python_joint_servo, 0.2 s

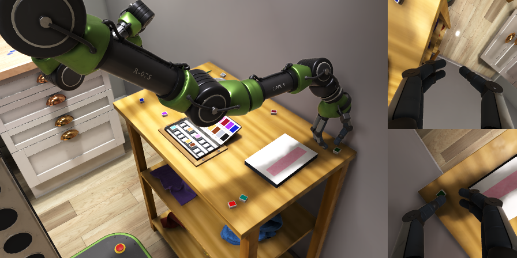R joints 8 39 49 -28 -55 -153, 720 -378 46, -11 -17 -98, -87 49 1, 24, tips 0 -21 145, 12 20 147, -12 20 147. L joints 12 12 95 -42 -108 -95, 502 380 67, 0 1 -100, -35 94 1, 25, tips 0 22 145, 12 -20 146, -12 -20 146. Torso joints 697. Base. Camera -32 -770 771, 43 63 -65, 79 -61 -6
right.servo_j([0.138, 0.677, 0.850, -0.481, -0.964, -2.677])
right.gripper.move(0.024)
right.move_thumb(0.000, -0.021, 0.145)
right.move_index(0.012, 0.020, 0.147)
right.move_middle(-0.012, 0.020, 0.147)
left.servo_j([0.205, 0.206, 1.655, -0.737, -1.885, -1.650])
left.gripper.move(0.025)
left.move_thumb(0.000, 0.022, 0.145)
left.move_index(0.012, -0.020, 0.146)
left.move_middle(-0.012, -0.020, 0.146)
torso.move(0.697)
base.move(0.000, 0.000, 0.000)

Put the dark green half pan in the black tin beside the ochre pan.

right.servo_j([0.141, 0.702, 0.784, -0.506, -0.928, -2.647])
right.gripper.move(0.025)
right.move_thumb(0.000, -0.020, 0.145)
left.servo_j([0.205, 0.206, 1.656, -0.737, -1.885, -1.651])
